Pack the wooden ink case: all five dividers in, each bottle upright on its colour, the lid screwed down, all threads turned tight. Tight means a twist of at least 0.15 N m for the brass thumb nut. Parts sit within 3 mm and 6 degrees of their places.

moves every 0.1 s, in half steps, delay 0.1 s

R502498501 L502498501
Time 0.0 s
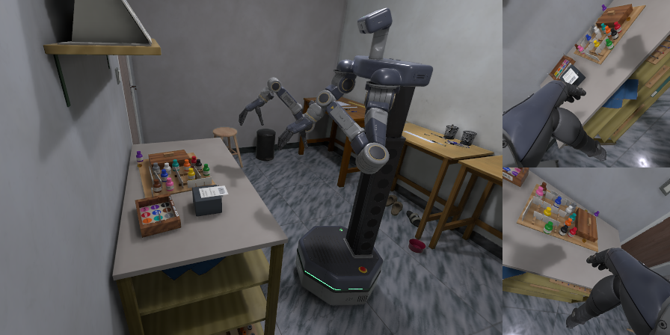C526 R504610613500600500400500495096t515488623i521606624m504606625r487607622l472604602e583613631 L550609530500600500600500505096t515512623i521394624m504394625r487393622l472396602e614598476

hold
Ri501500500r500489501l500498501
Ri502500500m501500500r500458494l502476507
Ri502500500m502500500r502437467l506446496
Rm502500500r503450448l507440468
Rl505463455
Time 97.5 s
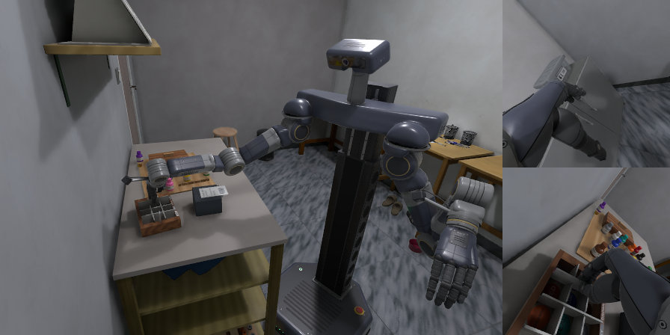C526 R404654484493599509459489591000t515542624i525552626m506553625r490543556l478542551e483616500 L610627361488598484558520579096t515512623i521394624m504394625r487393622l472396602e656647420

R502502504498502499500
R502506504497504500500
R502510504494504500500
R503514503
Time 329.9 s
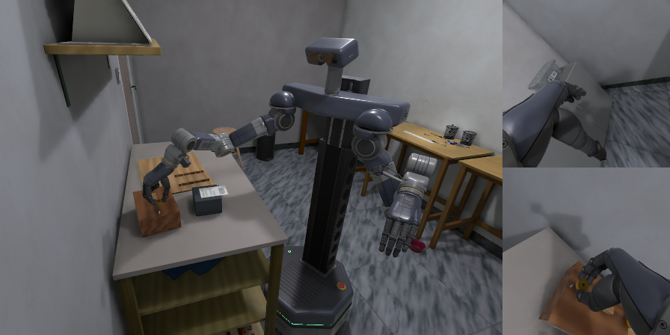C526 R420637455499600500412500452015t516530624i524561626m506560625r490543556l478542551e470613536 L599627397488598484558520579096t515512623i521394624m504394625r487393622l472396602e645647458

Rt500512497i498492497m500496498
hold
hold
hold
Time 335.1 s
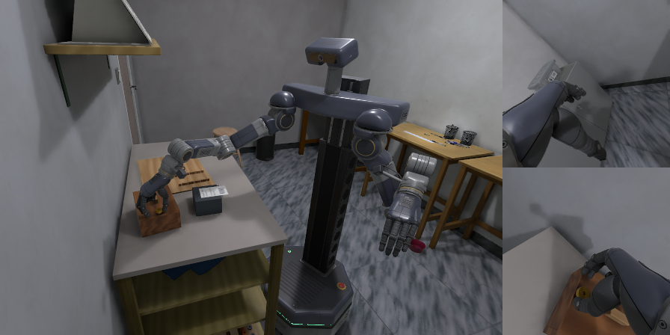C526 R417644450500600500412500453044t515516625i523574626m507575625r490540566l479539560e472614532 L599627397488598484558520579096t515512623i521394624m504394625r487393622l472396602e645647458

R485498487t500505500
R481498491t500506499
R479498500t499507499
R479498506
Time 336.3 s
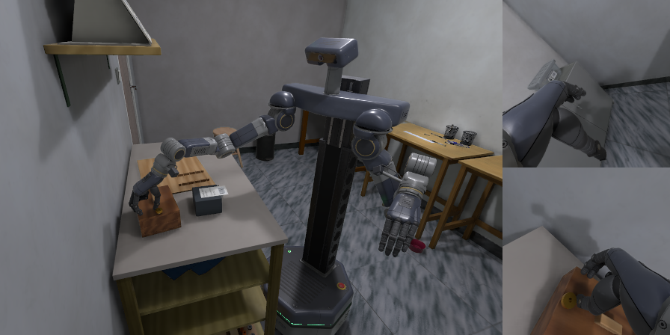C526 R411645454500600500412500453038t512521624i523574626m507575625r490540566l479539560e471614534 L599627397488598484558520579096t515512623i521394624m504394625r487393622l472396602e645647458

R522498506t502496500
R523498501
R519498493t503498501
R516500488t503500501
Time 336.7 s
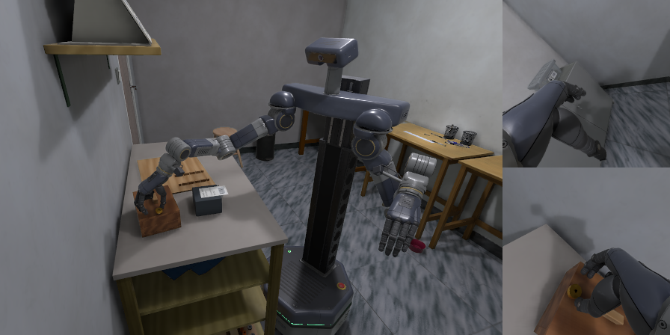C526 R415644454500600500412500453043t512516624i523574626m507575625r490540566l479539560e472616535 L599627397488598484558520579096t515512623i521394624m504394625r487393622l472396602e645647458

R513500482t504502500
R506500481
R499498480t503504500
R493498483t502505500
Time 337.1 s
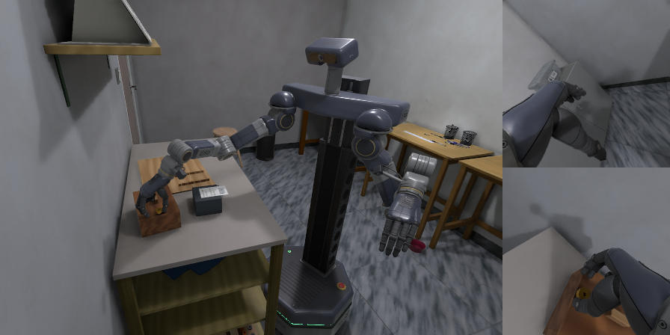C526 R417645450500600500412500453044t516515625i523574626m507575625r490540566l479539560e473614532 L599627397488598484558520579096t515512623i521394624m504394625r487393622l472396602e645647458

R488498487
R482498493t499505499
R480498499
R478498504t497503499
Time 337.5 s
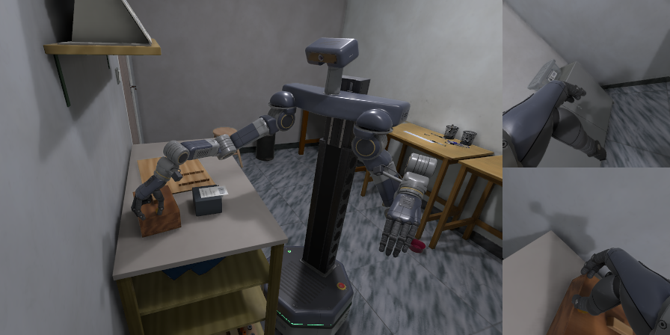C526 R413644447500600500412500453038t518521624i523574626m507575625r490540566l479539560e473611528 L599627397488598484558520579096t515512623i521394624m504394625r487393622l472396602e645647458

R481500513
R484500518t495500500e494494510
R487500524t495498500
R495500527t495497500
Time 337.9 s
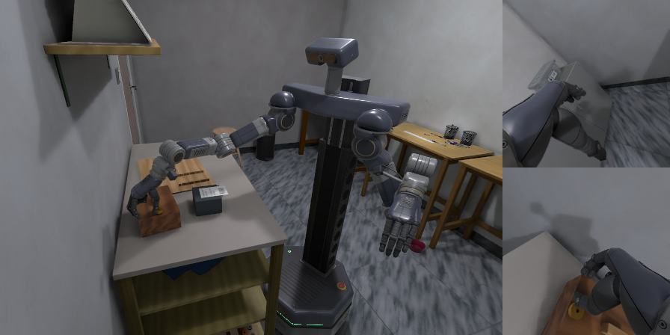C526 R410644450500600500412500453035t516524624i523574626m507575625r490540566l479539560e472610529 L599627397488598484558520579096t515512623i521394624m504394625r487393622l472396602e646647458

R505500525t496495500
R509500523t497493501
R517500517t498493501
R521500513t500493501
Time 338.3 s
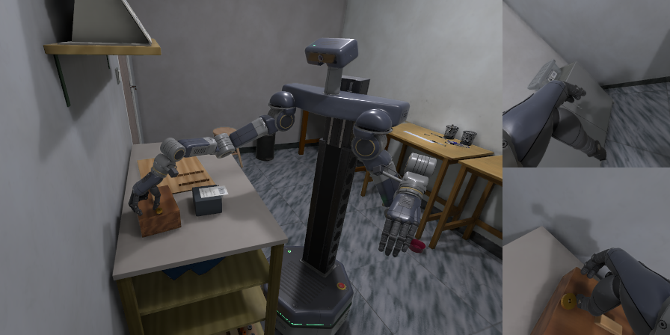C526 R411645454500600500412500453040t512520624i523574626m507575625r490540566l479539560e471613534 L599627397488598484558520579096t515512623i521394624m504394625r487393622l472396602e646647458

R522498506
R521500500t502498501
R519500493t502501500
R518498489t503502500
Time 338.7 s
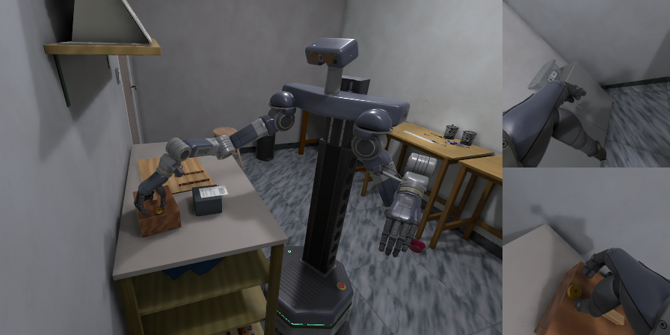C526 R415645454500600500412500453043t513516625i523574626m507575625r490540566l479539560e472616535 L599627397488598484558520579096t515512623i521394624m504394625r487393622l472396602e646647458

R513498482t503503500
R506498481t503503500
R499498480t503505500
R492498482t502505499
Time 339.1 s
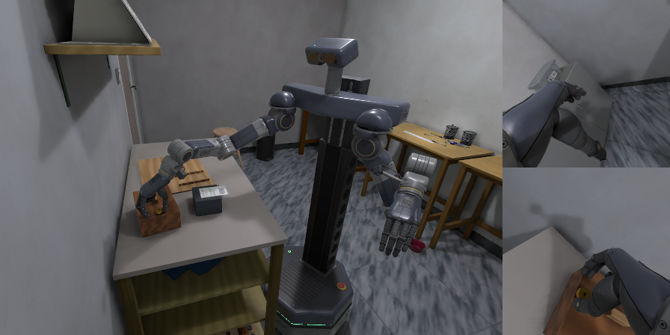C526 R417645450500600500412500453044t515516625i523574626m507575625r490540566l479539560e472614532 L599627397488598484558520579096t515512623i521394624m504394625r487393622l472396602e646647458

R486498485t502506499
R481500491t500507499
R479500500
R480498504t498503500
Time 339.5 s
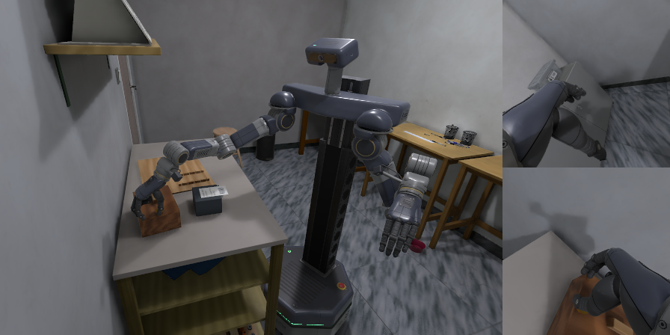C526 R413645447500600500412500453038t518522624i523574626m507575625r490540566l479539560e473611528 L599627397488598484558520579096t515512623i521394624m504394625r487393622l472396602e646647458

R481498513t497501500
R484500518t496499500
R490500523t496498500
R497500524t496496500
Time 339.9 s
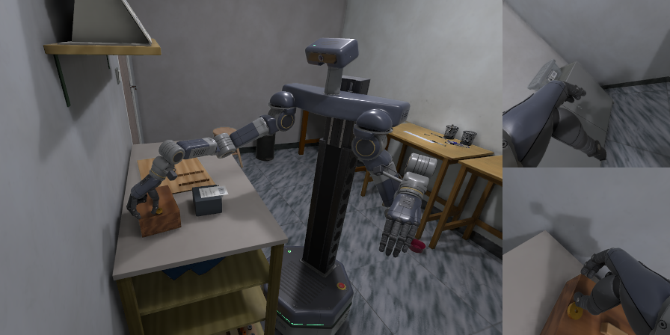C526 R410645450500600500412500453035t517525624i523574626m507575625r490540566l479539560e472611529 L599627397488598484558520579096t515512623i521394624m504394625r487393622l472396602e646647458

R503500524t496495501
R510502522t497493501
R517502517t498493501
R521498513t500494500
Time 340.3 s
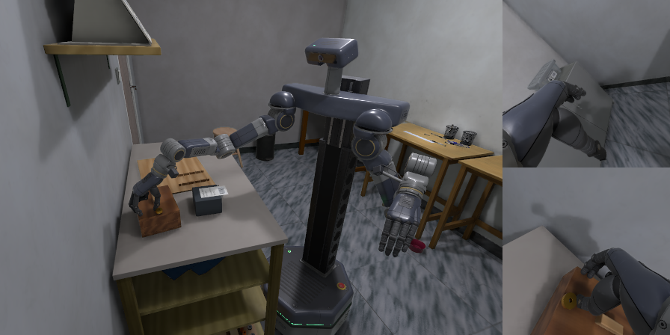C526 R411645454500600500412500453039t512520624i523574626m507575625r490540566l479539560e471614534 L599627397488598484558520579096t515512623i521394624m504394625r487393622l472396602e646647458

R523498504t501495500e499506513
R521498500t502497500
R519498493t503499500
R518500489t503501500
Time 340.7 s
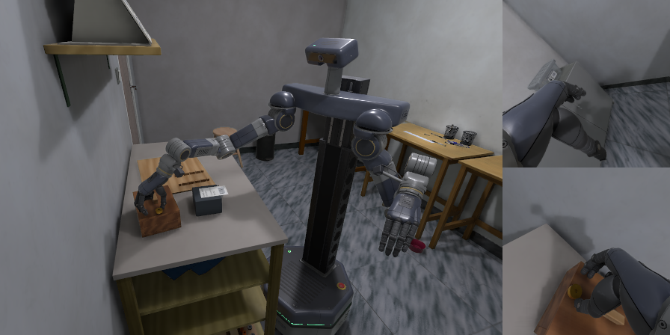C526 R415645454500600500412500453044t513515624i523574626m507575625r490540566l479539560e472615535 L599627397488598484558520579096t515512623i521394624m504394625r487393622l472396602e646647458

R512500484t502503500
R506498481t502504500
R499498480t501505500
R493498481
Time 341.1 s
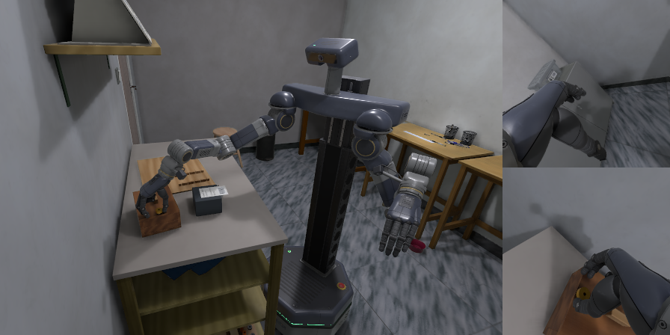C526 R417645449500600500412500453044t516516625i523574626m507575625r490540566l479539560e472614532 L599627397488598484558520579096t515512623i521394624m504394625r487393622l472396602e646647458

R485498487t501507500
R482498493
R479498500t499506500
R479500506
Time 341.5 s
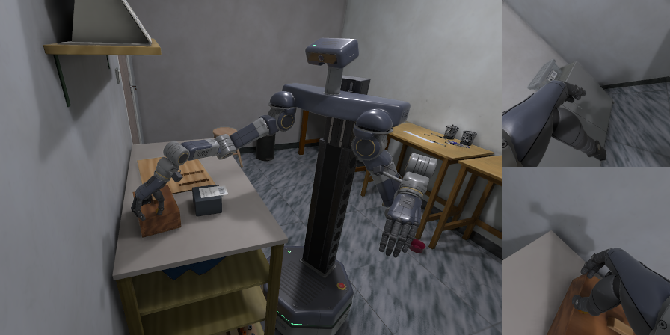C526 R413645447500600500412500453039t518520625i523574626m507575625r490540566l479539560e472611528 L599627397488598484558520579096t515512623i521394624m504394625r487393622l472396602e646647458

R481500513t496503499
R484500518
R487500524t495499499
R495500527t495497500
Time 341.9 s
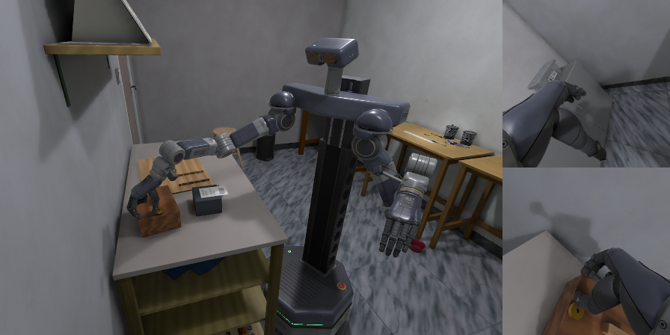C526 R410645450500600500412500453034t516525624i523574626m507575625r490540566l479539560e472611529 L599627397488598484558520579096t515512623i521394624m504394625r487393622l472396602e646647458

R503500527t496495500
R510500522t497493501
R515500516t499494501
R519500511t501494501
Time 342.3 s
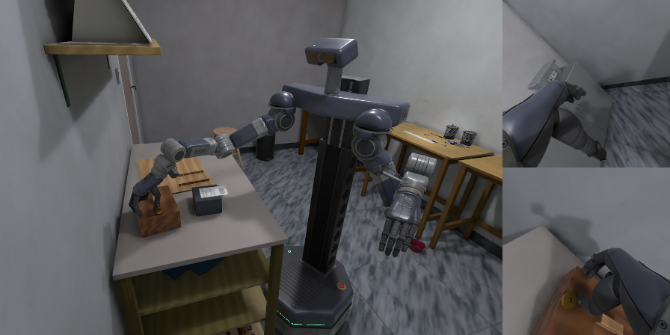C526 R411645454500600500412500453039t512520624i523574626m507575625r490540566l479539560e471614534 L599627397488598484558520579096t515512623i521394624m504394625r487393622l472396602e646647458

R522500506t502497500
R521498500t503499500
R521498494t503501500
R518500489t503502500
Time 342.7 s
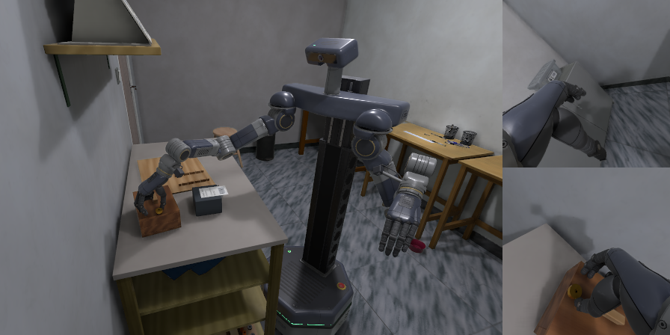C526 R415645455500600500412500453042t513517624i523574626m507575625r490540566l479539560e472616535 L599627397488598484558520579096t515512623i521394624m504394625r487393622l472396602e646647458

R512500489t504502500
Rt504503500
hold
Rt503504500
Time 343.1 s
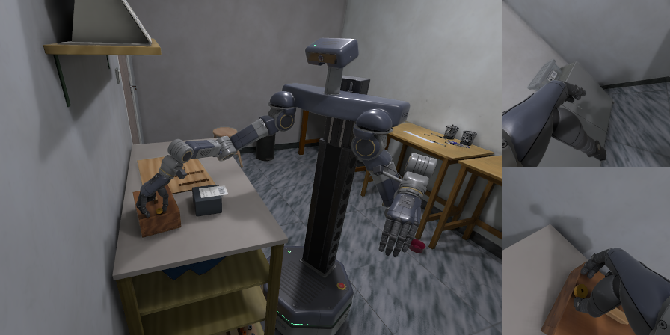C526 R417645453500600500412500453043t515517624i523574626m507575625r490540566l479539560e472616534 L599627397488598484558520579096t515512623i521394624m504394625r487393622l472396602e646647458

hold
Rt503505500
hold
Rt502506500
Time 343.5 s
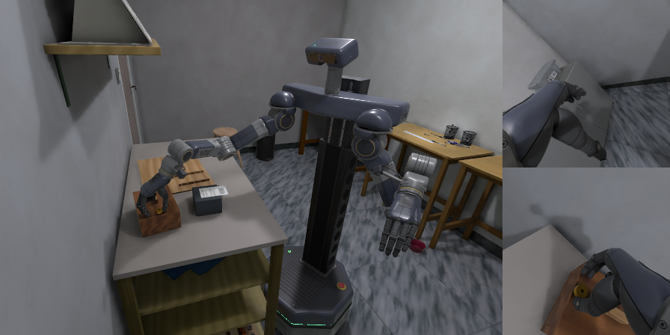C526 R417645453500600500412500453042t516517625i523574626m507575625r490540566l479539560e472616534 L599627397488598484558520579096t515512623i521394624m504394625r487393622l472396602e646647458

hold
R500498500t501506499
R501496493t501506499
R500492484t501507499
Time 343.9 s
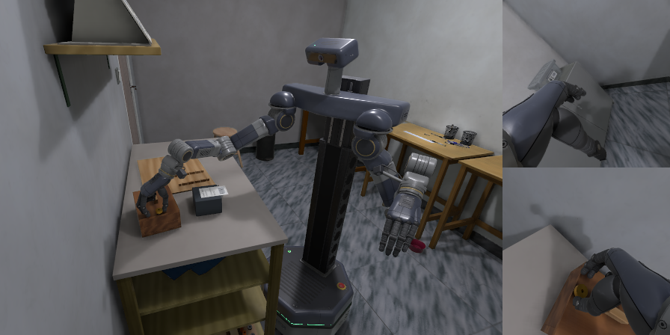C526 R417645453500600500412500453042t515518625i523574626m507575625r490540566l479539560e472616534 L599627397488598484558520579096t515512623i521394624m504394625r487393622l472396602e646647458

R496492480
R492494482t501507499
R486496485
R482498493
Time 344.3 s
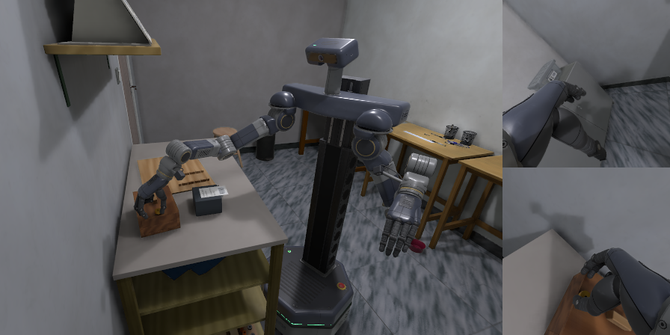C526 R415644448500600500412500453039t518520624i523574626m507575625r490540566l479539560e473613529 L599627397488598484558520579096t515512623i521394624m504394625r487393622l472396602e646647458

R480498499t498505499
R479498506
R481500513t496501500e495488503
R483500517t495499500
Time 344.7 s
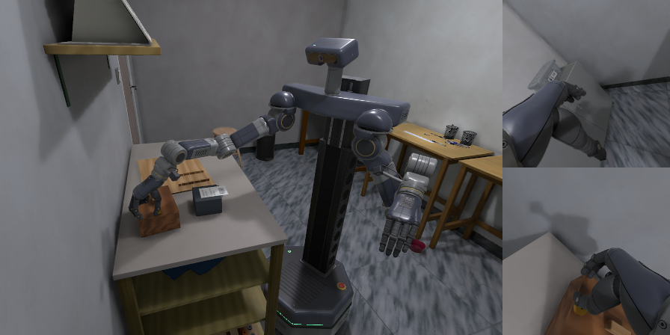C526 R412644448500600500412500453034t519525624i523574626m507575625r490540566l479539560e472610528 L599627397488598484558520579096t515512623i521394624m504394625r487393622l472396602e646647458

R487500524t494497500
R496500526t494495500
R503502524t495493501
R509500523t496491501
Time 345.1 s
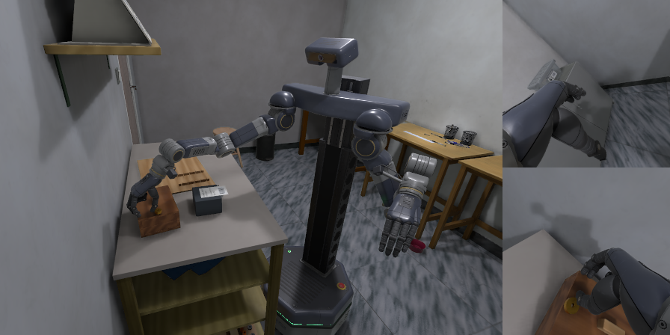C526 R409644452500600500412500453033t513527623i523574626m507575625r490540566l479539560e471611531 L599627397488598484558520579096t515512623i521394624m504394625r487393622l472396602e645647458

R516500519t498490501
R519500514t500491501
R522500506t502495501
R521500500t503499501
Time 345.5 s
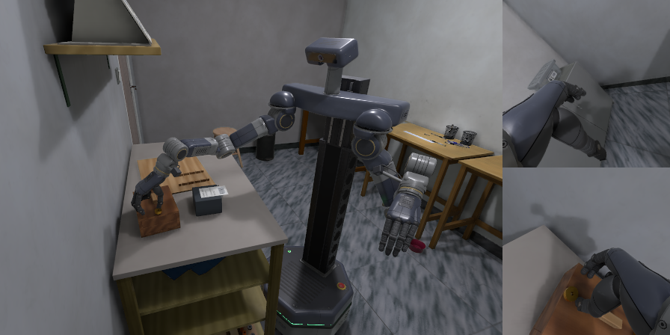C526 R413645454500600500412500453043t512516624i523574626m507575625r490540566l479539560e471614535 L599627397488598484558520579096t515512623i521394624m504394625r487393622l472396602e645647458

R518500494t503502500
R515498492t502503500
R512498486
R507498482t501503500
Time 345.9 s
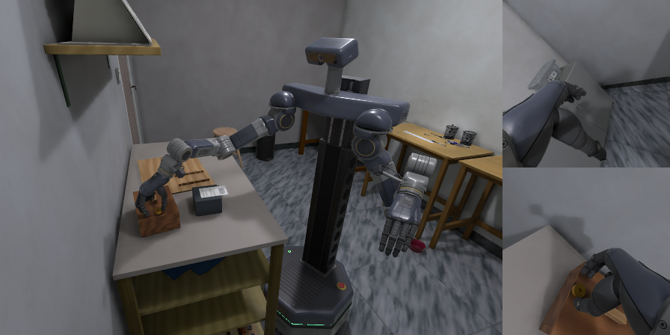C526 R416645452500600500412500453042t514517625i523574626m507575625r490540566l479539560e472615534 L599627397488598484558520579096t515512623i521394624m504394625r487393622l472396602e645647458

R500498482t502503500
R493498483
R488498487t501504499
R484500491t500506499
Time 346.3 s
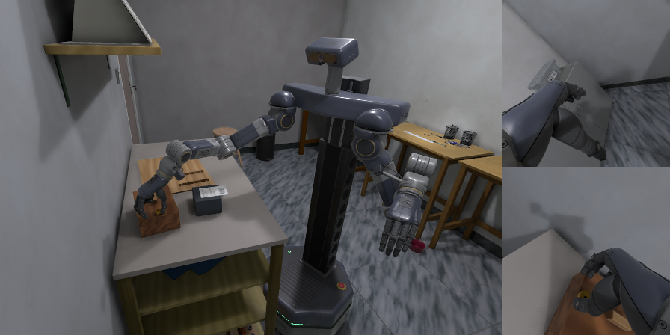C526 R416645448500600500412500453043t516516625i523574626m507575625r490540566l479539560e472613530 L599627397488598484558520579096t515512623i521394624m504394625r487393622l472396602e645647458

R480500499
R478498504t498506499
R480500511
R481500518t495504499
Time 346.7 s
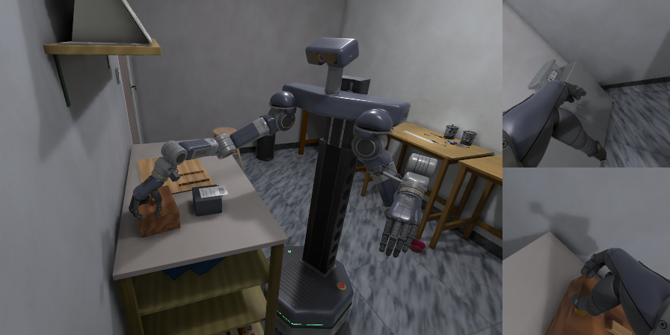C526 R412645447500600500412500453038t521521624i523574626m507575625r490540566l479539560e472611528 L599627397488598484558520579096t515512623i521394624m504394625r487393622l472396602e645647458

R485500527t493502500
R492500530t491499500
R502500528t492495501
R510502525t494493501
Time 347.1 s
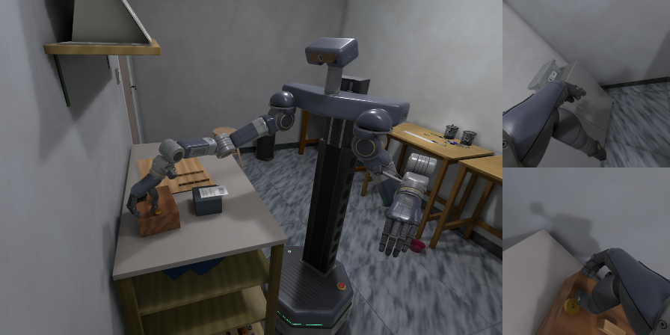C526 R409645452500600500412500453032t513527623i523574626m507575625r490540566l479539560e472612531 L599627397488598484558520579096t515512623i521394624m504394625r487393622l472396602e645647458

R516500519t497491501
R518498513t500493501
R520500504t503496500
R521500500t504500500
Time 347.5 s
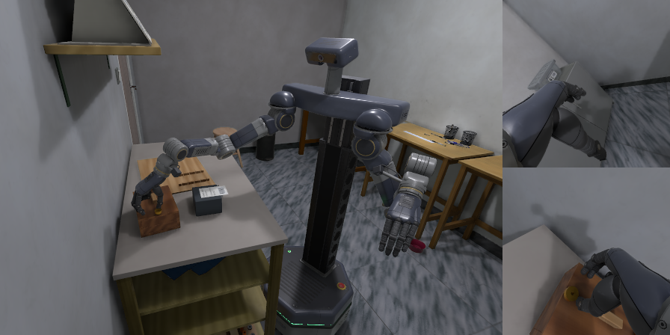C526 R413645454500600500412500453042t511518624i523574626m507575625r490540566l479539560e472615534 L599627397488598484558520579096t515512623i521394624m504394625r487393622l472396602e645647458

R520498496e499498502
R516498490t503502500
R510498485t503502500
R506500484
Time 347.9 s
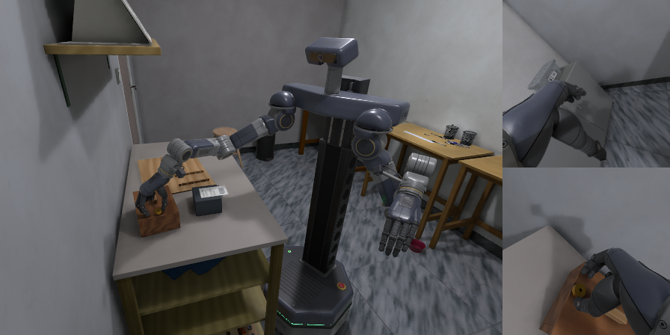C526 R416645452500600500412500453042t514518624i523574626m507575625r490540566l479539560e472615534 L599627397488598484558520579096t515512623i521394624m504394625r487393622l472396602e645647458

R500498482t503503500
R494498482
R488498487t501504500
R484500491t500504500
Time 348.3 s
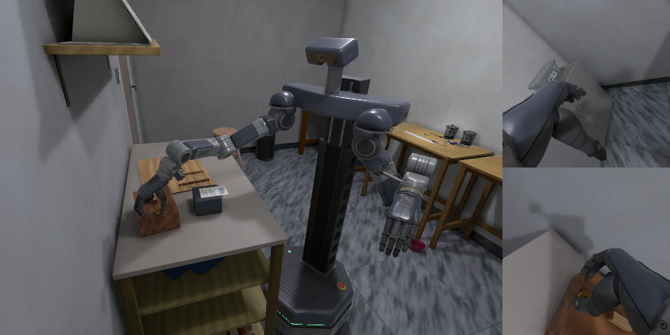C526 R415645448500600500412500453041t517518625i523574626m507575625r490540566l479539560e472612530 L599627397488598484558520579096t515512623i521394624m504394625r487393622l472396602e645647458

R480500499t499504500
R480498504t497504500
R481498513
R483500520t494502499
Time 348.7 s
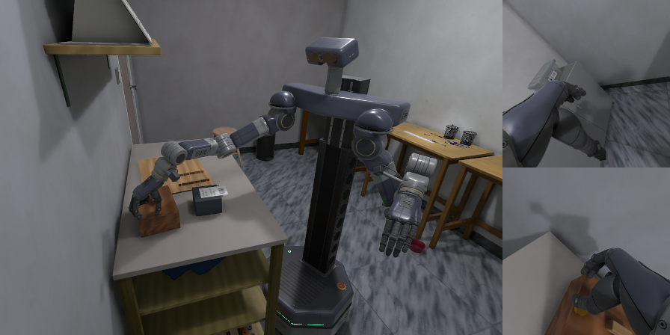C526 R412645447500600499412500453037t520522625i523574626m507575625r490540566l479539560e472610528 L599627397488598484558520579096t515512623i521394624m504394625r487393622l472396602e645647458

R486500525t493500499
R492500528t492496500
R503502527t493493500
R510502525t495491501
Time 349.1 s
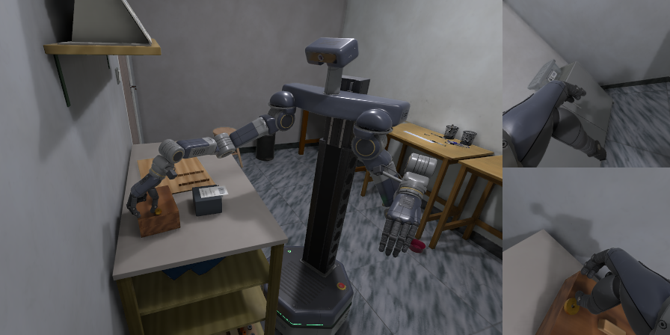C526 R409645452500600499412500453033t514527623i523574626m507575625r490540566l479539560e471612531 L599627397488598484558520579096t515512623i521394624m504394625r487393622l472396602e645647458

R516502519t497490501
R521500513t500491501
R522500506t502496500
R520500501t504501500
